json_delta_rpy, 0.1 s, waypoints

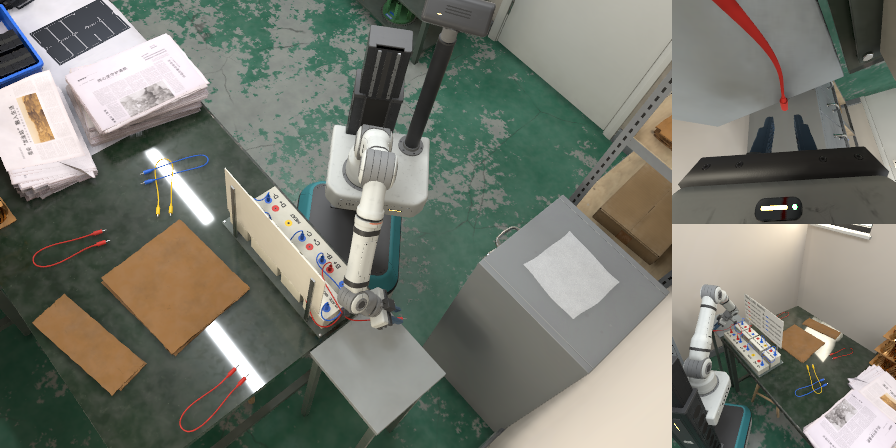R 577 130 44, -15 69 -71, -98 -22 -1, 28. Base. Camera 1343 -179 1888, -50 4 -87, -9 99 10

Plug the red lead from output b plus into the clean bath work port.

{"arm": {"position": {"x": -1.4, "y": 1.0, "z": -22.8}, "rotation": {"roll": -0.1, "pitch": -0.1, "yaw": 0.0}, "grip": 0.20}}
